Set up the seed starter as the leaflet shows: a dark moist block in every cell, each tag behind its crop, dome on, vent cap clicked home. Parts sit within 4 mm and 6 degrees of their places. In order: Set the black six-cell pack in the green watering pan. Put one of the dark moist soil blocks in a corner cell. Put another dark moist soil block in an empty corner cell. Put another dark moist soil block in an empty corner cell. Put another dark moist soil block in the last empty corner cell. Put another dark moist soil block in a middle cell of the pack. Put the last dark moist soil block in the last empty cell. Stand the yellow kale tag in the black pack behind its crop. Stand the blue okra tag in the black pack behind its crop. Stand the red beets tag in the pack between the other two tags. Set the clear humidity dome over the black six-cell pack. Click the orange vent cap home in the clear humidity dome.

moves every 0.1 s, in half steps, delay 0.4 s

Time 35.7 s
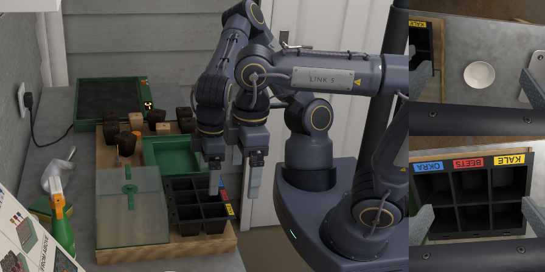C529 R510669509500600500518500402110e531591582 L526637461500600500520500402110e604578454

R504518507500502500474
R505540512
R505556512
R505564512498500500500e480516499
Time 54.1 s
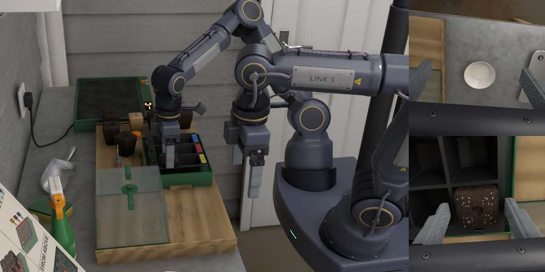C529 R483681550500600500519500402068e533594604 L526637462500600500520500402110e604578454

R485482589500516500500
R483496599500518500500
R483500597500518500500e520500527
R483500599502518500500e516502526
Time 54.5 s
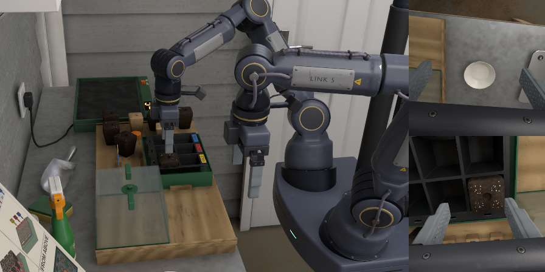C529 R482670555500600499516500401068e539591606 L526637462500600500520500402110e604578454

R483498597502518500500
R483498597500518500500
R485500597500518500500
R483498597502518500500
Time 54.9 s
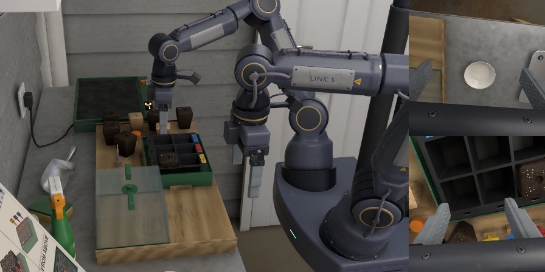C529 R478668576500600499502499400068e545589612 L526637462500600500520500402110e604578454

R483498597502518500500
R484500593500518500500
R485500587500516500500
R490498569502514500500
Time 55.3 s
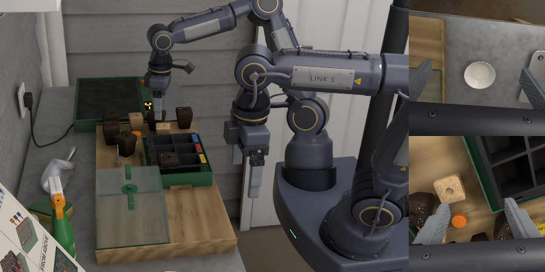C529 R474668597500600499489499401068e548590616 L526637462500600500520500402110e604578454

R493498546502510500500
R497498522
R501498506
hold
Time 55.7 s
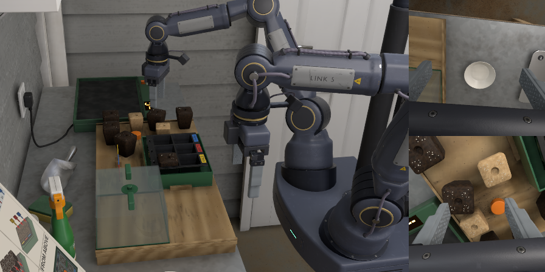C529 R470668618500600499476499403068e547592620 L526637462500600500520500402110e604578454

hold
R502514499e498508510
R500534498
R500550498
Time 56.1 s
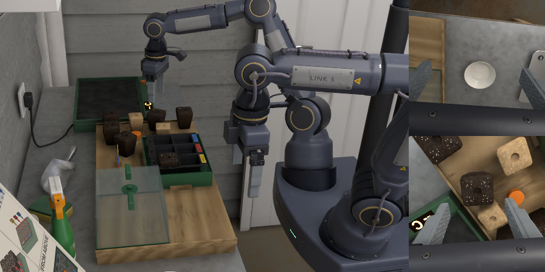C529 R469668624500600500471500404068e546594621 L526637462500600500520500402110e604578454

R503558497500502500500
R502548499
R502534499
R504518499
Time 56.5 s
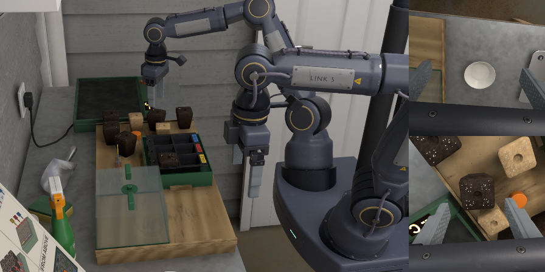C529 R469675624500600500471500404068e545596623 L526637462500600500520500402110e604578454

hold
hold
hold
R500498500500500500477
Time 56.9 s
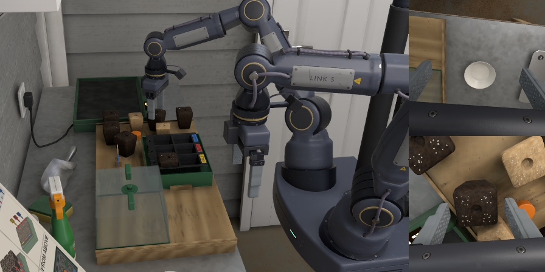C529 R469683624500600500471500404068e543597624 L526637462500600500520500402110e604578454

hold
hold
hold
hold
hold
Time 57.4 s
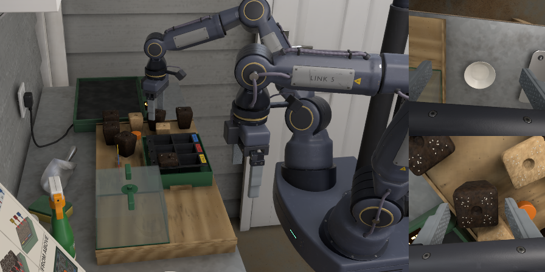C529 R469683624500600500471500404068e543598624 L526637462500600500520500402110e604578454

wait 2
R504476499
R505454497
R508430485500496502500
R514420468500494500500
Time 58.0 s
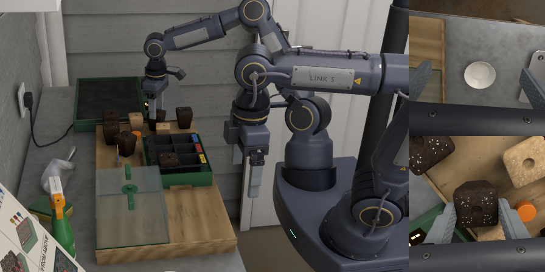C529 R469683624500600500471500404051e543598624 L526637462500600500520500402110e604578454

R525436440500488500500
R534468416500484500500
R541484405500482500500
R542490403500480500500
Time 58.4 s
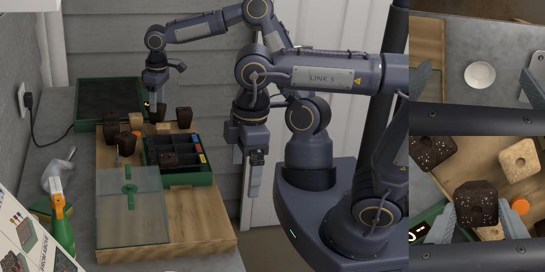C529 R470675623500600500472500404051e545595622 L526637462500600500520500402110e604578454

R542492401500480500500
R542492403498482500500e511490488
R541492405498482500500e506494491
R541492407500482500500
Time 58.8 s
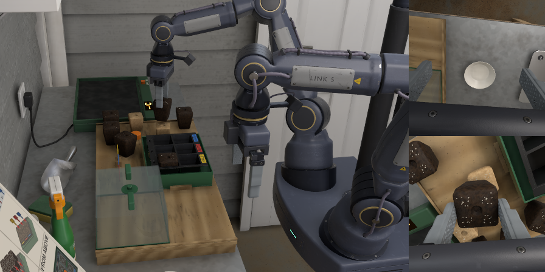C529 R476666607500600500482500402051e552588617 L526637462500600500520500402110e604578454

R542492401500480500500
R542492403498480500500
R541492407498482500500
R538492410500482500500
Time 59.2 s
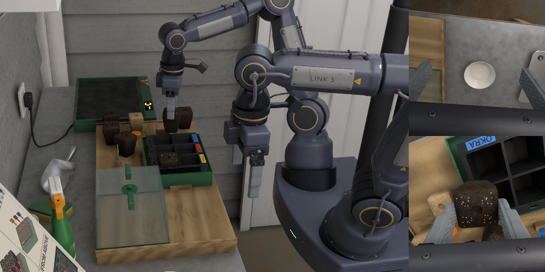C529 R485664585500600500496500400051e555585614 L526637462500600500520500402110e604578454

R531494429500486500500
R521496454498490500500
R512498476
hold
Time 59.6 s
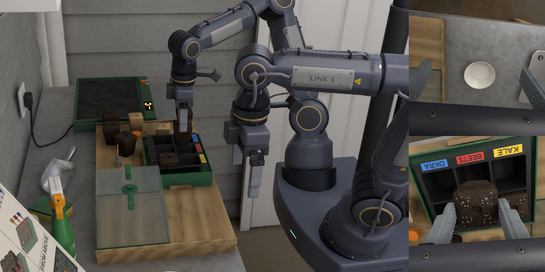C529 R493663564499600500511500401051e554584610 L526637462500600500520500402110e604578454

hold
hold
hold
R502514500
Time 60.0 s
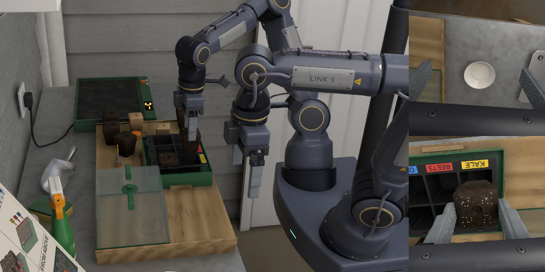C529 R498662553500600500519500402051e551585608 L526637462500600500520500402110e604578454

R502534500
R501548502
R501554502e472514504
R502550500
R502542500500500500500
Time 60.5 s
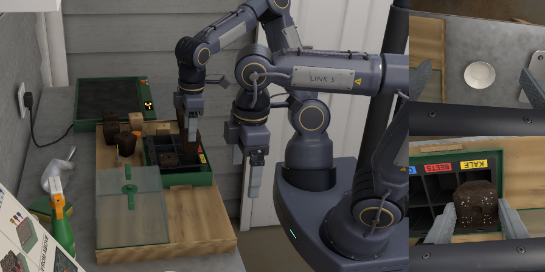C529 R498664553500600499519499402051e550585608 L526637462500600500520500402110e604578454

R502532500
R504524499
R502512500
R502502500
